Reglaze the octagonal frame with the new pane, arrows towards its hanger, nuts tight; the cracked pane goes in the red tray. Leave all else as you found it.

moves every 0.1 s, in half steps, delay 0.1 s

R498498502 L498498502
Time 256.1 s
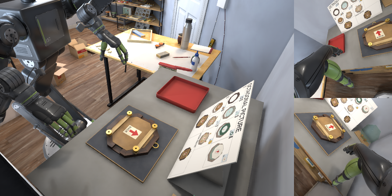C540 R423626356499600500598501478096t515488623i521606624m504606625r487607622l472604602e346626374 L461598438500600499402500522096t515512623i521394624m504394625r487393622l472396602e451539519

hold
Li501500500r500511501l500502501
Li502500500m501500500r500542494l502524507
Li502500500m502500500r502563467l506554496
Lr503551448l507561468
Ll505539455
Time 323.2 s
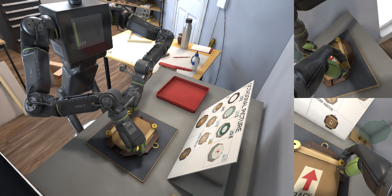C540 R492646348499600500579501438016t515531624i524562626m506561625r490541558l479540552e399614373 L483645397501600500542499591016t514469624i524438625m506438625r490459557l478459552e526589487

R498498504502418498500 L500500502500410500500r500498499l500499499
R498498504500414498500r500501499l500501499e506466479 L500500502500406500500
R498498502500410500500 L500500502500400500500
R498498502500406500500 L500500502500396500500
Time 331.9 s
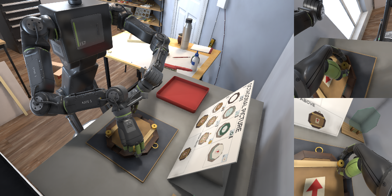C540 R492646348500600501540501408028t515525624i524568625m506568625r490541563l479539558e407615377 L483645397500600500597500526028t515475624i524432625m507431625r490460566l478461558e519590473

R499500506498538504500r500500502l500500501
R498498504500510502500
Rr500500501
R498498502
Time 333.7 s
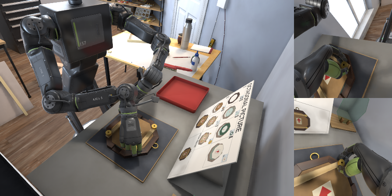C540 R492646348499600501524501403016t516531624i524564625m506562625r490541562l479540556e412615379 L483645397501600501591499541017t515469624i524438625m507437625r490460562l479460556e521590477

R500496502500424498500t499515495i498491497m500493497l500500498 L500496504498420500500t501486495i498507498m499507497r500499497l500500498
R500496502500426500500r500501497l500501498 L498496504500422500500t502484495m499508497l500500498
R500496502500428500500l500501498 L498496502500422502500m500508497r500499497l500500498e506506519
R500496502502426498500l500501498 L498496502500420500500t502485495i499508497l500499498
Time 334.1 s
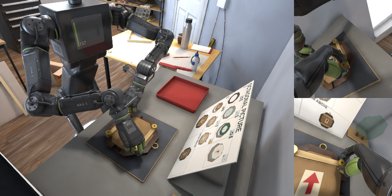C540 R492646348498600500571501430016t516531624i524563625m506562625r490541559l479540553e400614373 L483645397502600501553499585016t515468624i524437625m506437625r490459559l479460553e526587486

R498494504502422498500t500516495r499501498 L500496502500414500500r500499498
R498494504500418498500e493466475 L500496502498410500500
R500496502500412498500 L500496502498404500500
R500496502502408500500 L500496502500398500500i498507498r499498499
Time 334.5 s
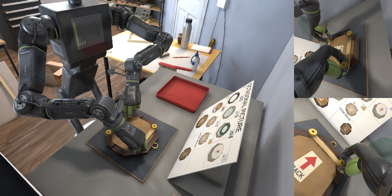C540 R492646348498600500598502479016t515531624i523563625m506562625r490542556l478541552e396608368 L483645397501600500494500600016t515469624i524438625m506437625r490459556l478459551e524593486

R500496502502406500500 L500498502500396500500
R500496502500404498500 L500498500500396498500e437534429
R500496502500408498500 L498498500502398498500
R502494502500422500500r500501500l500501499 L498498502502414498500
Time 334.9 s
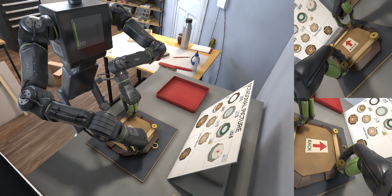C540 R492647348498600500589501546016t515531624i523563625m506562625r490542556l478541551e406601367 L483644397500600499428501569016t515469624i524438625m506438625r490457556l478458551e514602475

R500494504500442500500 L497498506502438500500
R500492504498468500500 L499496506502466500500
R500492504 L500494504
Lt500485495m500507497
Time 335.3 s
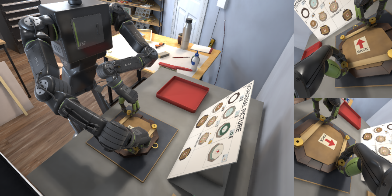C540 R492646348499600501562500578016t515531624i523563625m506562625r490543556l478542551e421593370 L483644397500600499404500529016t516469624i524438625m506437625r489457556l478458551e503606466

hold
hold
hold
hold
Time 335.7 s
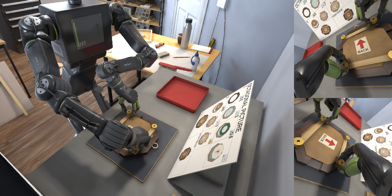C540 R492646348499600500561501580016t515531624i523563625m506562625r490543556l478542551e421592370 L483644397501600500404501527016t515468624i524438625m506437625r489457556l478458551e503606466

hold
R497496506
R497494506 L500496504
hold
L500498504
